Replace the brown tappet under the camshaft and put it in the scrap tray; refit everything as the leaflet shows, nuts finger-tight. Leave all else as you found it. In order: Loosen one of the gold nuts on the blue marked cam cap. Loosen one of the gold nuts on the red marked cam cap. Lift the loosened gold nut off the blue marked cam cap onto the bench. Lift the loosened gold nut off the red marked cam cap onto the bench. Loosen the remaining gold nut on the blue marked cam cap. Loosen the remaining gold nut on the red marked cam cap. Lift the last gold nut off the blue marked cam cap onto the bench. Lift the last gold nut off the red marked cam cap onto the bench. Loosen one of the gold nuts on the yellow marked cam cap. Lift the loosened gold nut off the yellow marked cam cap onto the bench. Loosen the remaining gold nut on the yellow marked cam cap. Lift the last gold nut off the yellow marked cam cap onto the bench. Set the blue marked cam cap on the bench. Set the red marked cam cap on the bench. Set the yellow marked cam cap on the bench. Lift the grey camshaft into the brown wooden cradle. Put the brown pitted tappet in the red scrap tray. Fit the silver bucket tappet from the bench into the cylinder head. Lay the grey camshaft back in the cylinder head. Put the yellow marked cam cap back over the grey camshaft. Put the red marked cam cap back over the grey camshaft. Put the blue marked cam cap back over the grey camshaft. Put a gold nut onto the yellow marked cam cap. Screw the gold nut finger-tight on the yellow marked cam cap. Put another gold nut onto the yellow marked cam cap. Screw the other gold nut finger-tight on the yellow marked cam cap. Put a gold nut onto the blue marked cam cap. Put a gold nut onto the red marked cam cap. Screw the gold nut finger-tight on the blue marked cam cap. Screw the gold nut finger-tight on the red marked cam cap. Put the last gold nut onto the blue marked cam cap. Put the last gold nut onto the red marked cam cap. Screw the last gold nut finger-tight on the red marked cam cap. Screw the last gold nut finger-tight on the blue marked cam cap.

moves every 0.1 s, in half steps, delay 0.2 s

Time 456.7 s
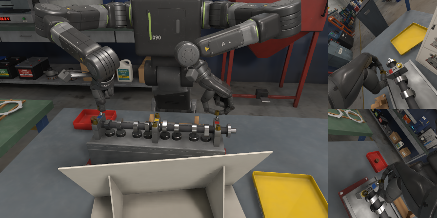C530 R447601424500600500461500592002t518533607i520556609m506545562r490542556l478541551e410533455 L544601413500600500401500512003t518467607i519444609m506455563r490457556l478459551e590532434

R500514502 L500512502e494486499
L498504502500500500500e494490499
hold
L500498502
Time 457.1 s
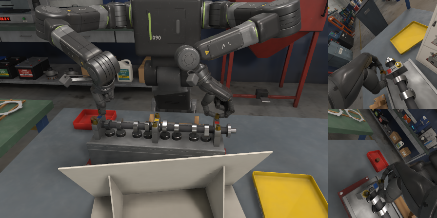C530 R447604424500600500461500592002t517533607i520557609m506545562r490542556l478541551e410535454 L544605413500600501401500512002t518467607i519444609m506455563r490457556l478459551e589531434

Rt502506496i501491494r500501499
hold
R500500502500514500500 L500500502500514500500e500486502
R500502500500538500500 L500502502500538500500e503470506
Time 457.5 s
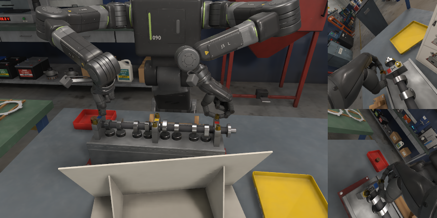C530 R447605424500600500461500592002t518533607i520557609m506545562r490542556l478541551e410535454 L545605413500600500401500512002t518467607i519444609m506455563r490457556l478459551e589531434

R500502500500570500500 L502502500500568500500
R500502498500598498500e467510521 L502500498500596500500
R500502498500616498500 L502500498500614500500
R500502498500622500500 L502500498500622500500
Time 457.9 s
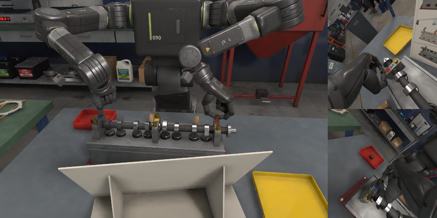C530 R448605424500600500491500600002t519533606i520557608m506545562r490543556l478541551e408536455 L545605412500600500409500542003t518467607i519444609m506455563r490457556l478459551e590526435

R498502498500622500500e429506558 L500500498500622500500
R496502499500624500500 L498500498500622500500
R496500499500622500500e426492577 L498500498500622502500
R496500499500620500500 L498500498500618502500
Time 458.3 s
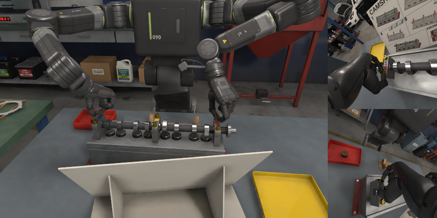C530 R448605423500600500567500574003t519533606i520557608m506545562r490543556l478541551e397538463 L545605411501600500470500595003t518467607i519444609m506455563r490457556l478459551e606524443

R496500501498610498500 L496500501500608500500
R496500503498592498500e453486567 L496500501500590500500
R496500503500576498500 L496500503500576502500e504468518
R496500503500568498500 L496500503502568502500
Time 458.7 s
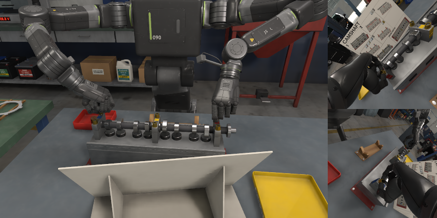C530 R447605422499600500600501506003t519533606i520557608m506545562r490543556l478541551e384537478 L545605411501600500545499589003t518467607i519444609m506455563r490457556l478459551e622524457

R497500505500560500500e484474532 L498500502500560500500e479456495
R497500505498552500500 L498500502500550500500e491488495
R499500504500548500500 L498500502500546500500
R499500504500546500500 L498500502500544500500t499494497i502510494e516548500
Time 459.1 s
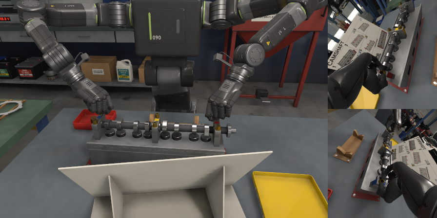C530 R446605422500600500592500462002t519533606i520557608m506545562r490543556l478541551e379533486 L544605411501600500579500561003t518467607i519444609m506455563r490457556l478459551e621516459

R499500504500544500500 L498500502500546500500
R499500504500546502500e499482508 L498500502500548500500e516568498
R499502506500552502500e495502509 L499500504500554500500e505564491
R499502506500556500500e489526512 L499498504500558500500e496560488
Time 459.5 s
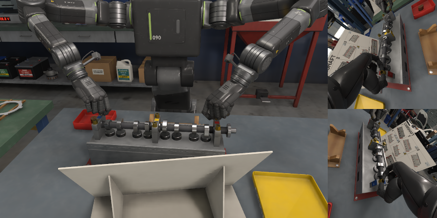C530 R446605422500600500576500435002t519533606i520557608m506545562r490543556l478541551e378527489 L544605410500600500594500534002t517467607i522444609m506455563r490457556l478459551e623523459

R499502506500558500500e489540510 L499498504500560500500
R499502506500564500500 L499498504500564500500
R499502506500578502500 L499500504500576500500
R499500506500588502500 L499500504500588500500
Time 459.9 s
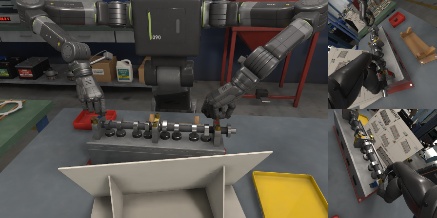C530 R446605422500600500546500411002t519533606i520557608m506545562r490543556l478541551e377530492 L543606411500600500600500496002t517467607i522444609m506455563r490457556l478459551e623534456

R499500506500602502500e532514437 L499500506500602500500e436512444
R501502506500612502500 L499500506500612500500
R501502506500620502500e565508400 L499500506500620498500t502494497i498510494e413502441
R501500506500622502500 L499500506500620498500
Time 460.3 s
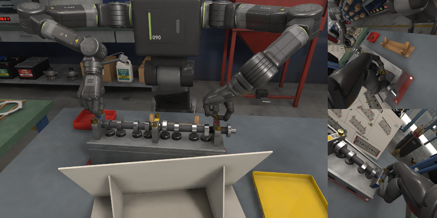C530 R445605423501600500485500401002t519533606i520557608m506545562r490543556l478541551e379535485 L543606411499600500578500438002t516467607i522444609m506455563r490457556l478459551e614538447

R503500506500624502500e580514408 L501498506498622498500e413482453
R503502506502622502500e584498418 L501500506500622500500
R505502505502622502500e587464428 L503500506500624498500
R505500505502622502500 L503500504498620498500
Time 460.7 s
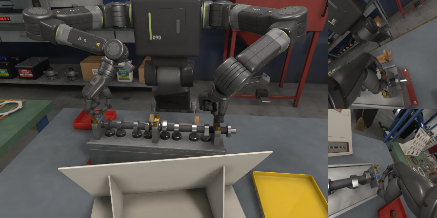C530 R445605424501600499417500444003t519533606i520557608m506545562r490543556l478541551e393537467 L543606412499600500507500400003t519467607i518444608m506455563r490457556l478459551e597538437

R503500504502590502500e564450463 L503498504498588498500e473494492
R500500502502544502500 L500498502498544498500
hold
R500500502502502500500
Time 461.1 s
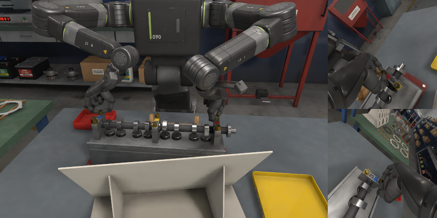C530 R446606425500600499400500510003t519533606i520557608m506545562r490543556l478541551e407532456 L543606413499600501442500419003t519467607i518444608m506455563r490457556l478459551e587535433

hold
hold
R500500500502496500500t501505497i501492496 L500498500500496500500i502509495
R500500498502490500500t500502499i500496498 L500500498500490500500t500497499i501504498e496496499
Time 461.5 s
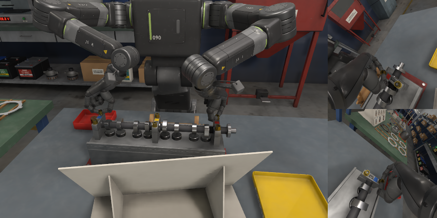C530 R446606425500600500401500512002t519533606i520557608m506545562r490543556l478541551e409528456 L543606413500600500440500420003t519467607i518444609m506455563r490457556l478459551e586535433

R500500498500472500500t500499500i499500500 L500500498500472500500t500501500i500500499
R498500498500450500500i500501500 L498500498500450500500i500499500
R498500498500418500500t500498500i500502500e469478524 L498500498500418500500t500502500i499499500e532512510
R498498500502394500500t500497500i500502500 L498498498498396500500t501503500i500498500
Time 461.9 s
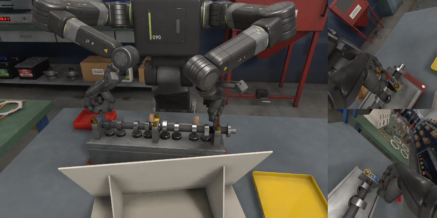C530 R446606424500600500400500500003t519533606i519557608m506545562r490543556l478541551e409528456 L543606413500600500451500413004t519468607i518443609m506455563r490457556l478459551e586535433

R498498502500380500500t500496500i500504499e437474555 L500496500498382500500t500504500i499497500e566510525
R498498502500378500500t500496500 L498496500500380502500i499493499m500501505r500502504l500501503e575506534
R498496502500378500500t500498500i500504500m500499502r500499502l500499501e411506587 L500496500500378502500t499500499m500502507
R498496500500378500500t499501500i499503500m500499507r500499504l500499503 L502498500500380500500i500496499m500501508r500502507l501502506
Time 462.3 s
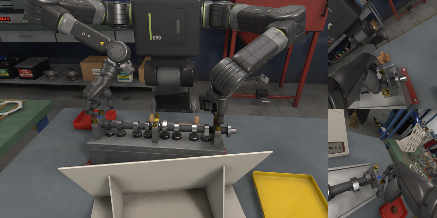C530 R446606424500600500424500434009t519529606i519561608m506545562r490543556l478541551e400523463 L543606412500600500520500402009t519471607i518439609m506455563r490457556l478459551e595537436

R500496500500380498500t499502500m500498508r500498507 L502498500500382500500t499498499i500500499m500500506l500501503e587494561
R500498500498384498500m500499507l501499506 L502498500500386502500i500501500m500500505r500500503
R500498498498400498500m500500505r500499503l500499504 L502496500498400502500r500500502l500500502
R500498498498416498500m500500504r500500502l500500503e485476536 L502498502498418502500i500501500r500500502e549484548
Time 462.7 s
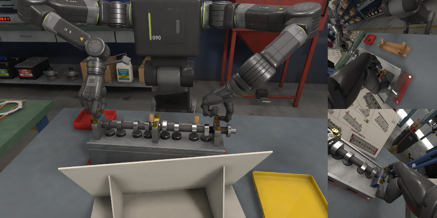C530 R446606424499600501496501400010t518529606i518564608m506543569r490541561l478540554e384524480 L543606411501600500585499447010t518471606i518435608m506456572r490459563l478461556e612537446

R502496498500428498500r500500502l500500502 L502498500498430500500
R502496500500436498500 L502498500500436500500r500500502l501500502
R500496498500446498500r500500502l501499502 L502498502500444500500e518478526
R499496496498454500500r500500502e505492495 L503498504500452500500r500501501
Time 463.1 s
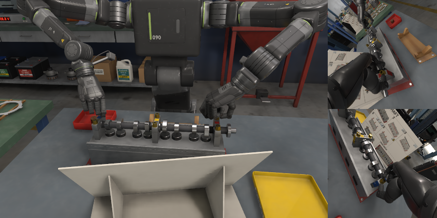C530 R446606423500600501551501414009t518529606i518565608m506543574r490540564l478540558e381520488 L544606411500600500600500501009t518470606i518435608m506457574r490459565l478461558e622534456

R500498498498456500500 L500498502498456500500
R500498502500456500500e477560509 L500498502498456500500e503470510
R500498502500456500500 L500498502500458500500
R500498502500452500500 L501498504502454500500e505492507
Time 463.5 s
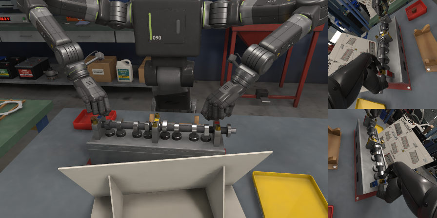C530 R446606423500600500576500435009t518529606i518565608m506543574r490540566l479539559e382518487 L544606411500600500594500534009t518470606i518435608m506457574r490460566l479461559e625529460

R500500502500446500500e497550490 L501500504502448500500e514518510
R502498502500442500500 L502500502500442500500e511536509
R502498502500440498500e511532474 L502498500498440500500e513542506
R504496501500430498500 L502496502498428500500e503546495
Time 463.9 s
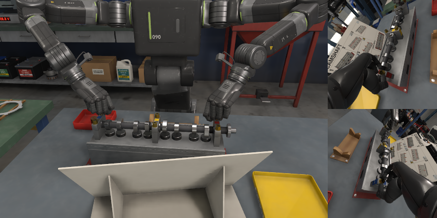C530 R446606423499600500593501464009t518529606i518565608m506543574r490540566l479539560e380528487 L544606411500600501578499563009t518470606i518435608m506457574r490460566l479461559e626528461

R504496501498416500500 L502494502500414500500
R503502504500400500500 L502500502500400500500
R502500502500390500500e560512421 L500498500498390498500
R502500502500382500500 L500498502500382498500e418506418
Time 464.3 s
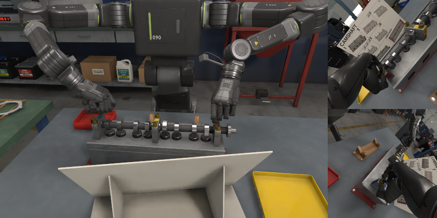C530 R447605423500600500599500515009t518529606i518565608m506543574r490540566l479539560e383534479 L545606412500600501537499593009t518470606i518435608m506457574r490460566l479461559e627535461

R501498504498378502500 L501498504500378498500
R501496504500376502500 L499498506500376498500
R501498506500378502500e573496442 L497500508500378498500e400512433
R499498506500380502500 L497498508502380498500e397474443
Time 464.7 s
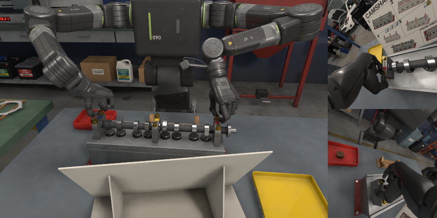C530 R447605423501600499558500581009t518529606i518565608m506543574r490540566l479539560e395536465 L545605411499600500458500591009t518470606i518435608m506457574r490460566l479461559e613538447

R497498505498378502500 L499498506502378498500e399442453
R497498505498390502500 L499496504502390498500
R498496502498432502500 L498494502502432498500e450460487
hold
